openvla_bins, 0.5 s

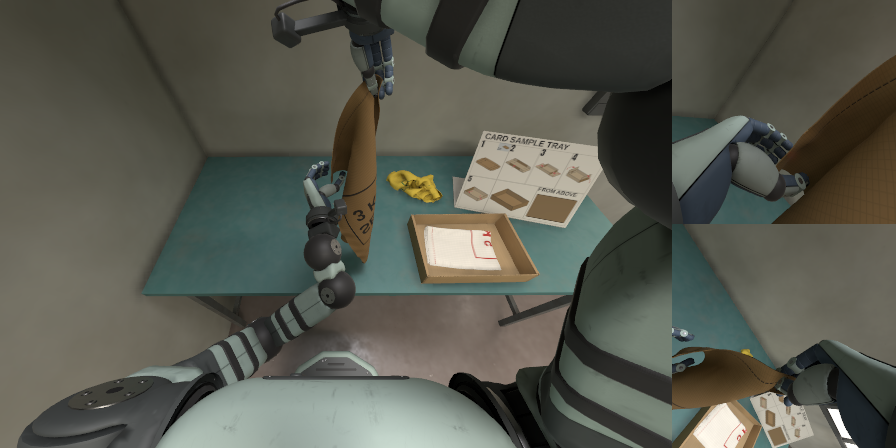R 59 -206 356, 28 57 77, 8 -81 57, 0, tips 12 45 101, 19 42 105, 2 42 107, -11 38 102. L -6 -122 521, 56 -68 47, 83 50 -26, 31, tips 13 -18 104, 18 -62 105, 3 -61 105, -10 -62 102. Base. Head 0 55. Camera 1548, 0 -57 -82

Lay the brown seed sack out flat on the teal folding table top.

128 128 128 128 128 128 0 128 128 128 128 128 128 128 128 128 128 128 128 128 128 128 128 128 128 50 128 124 128 128 134 128 128 134 128 128 135 128 128 128 128 128 128
